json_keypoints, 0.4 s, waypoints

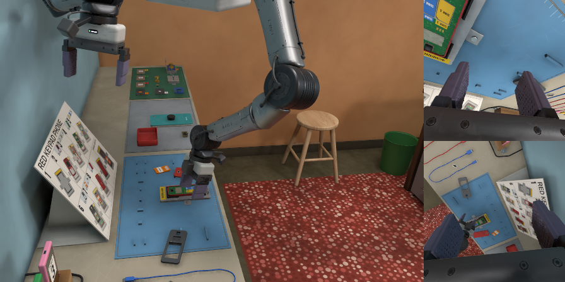R 527 168 517, 19 -3 -98, 52 -84 13, 94. L 240 179 78, 29 -8 -95, 34 94 3, 65. Base. Camera 981 804 771, -71 -53 -48, -61 80 2
{"right": {"points": [503.3, 171.6, 634.2, 496.7, 215.8, 509.1, 556.6, 120.0, 524.0]}, "left": {"points": [204.8, 188.7, 192.4, 254.4, 219.1, 79.3, 225.5, 139.7, 76.8]}, "base": [0.0, 0.0, 0.000]}

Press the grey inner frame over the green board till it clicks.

{"right": {"points": [503.6, 171.5, 634.4, 497.1, 215.7, 509.2, 556.9, 119.8, 524.2]}, "left": {"points": [283.4, 222.4, 185.0, 315.3, 261.7, 68.2, 329.1, 178.6, 74.6]}, "base": [-0.1, 0.0, 0.000]}
